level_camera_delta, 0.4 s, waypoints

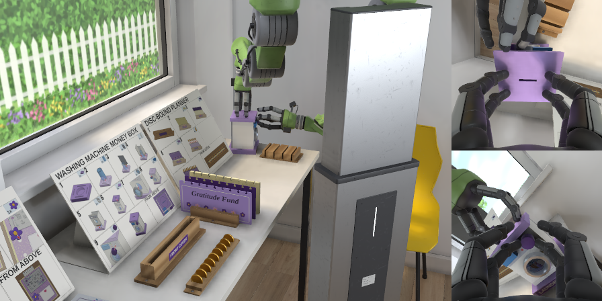R 133 684 2036, -97 -8 23, 10 72 68, 36, tips 18 -27 147, 18 25 146, -18 20 148, -18 -17 146. L 62 649 2010, -1 100 1, -16 1 -99, 57, tips 18 36 146, 18 -36 146, -18 -36 146, -18 36 146. Base. Camera 812, -1 38 93, 100 1 0

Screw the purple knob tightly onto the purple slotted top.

R500506505469501505501t500500500i500500500m500491498r500515494 L500518496499500499505t501500500i500495502m500500500r500504502 B500500500
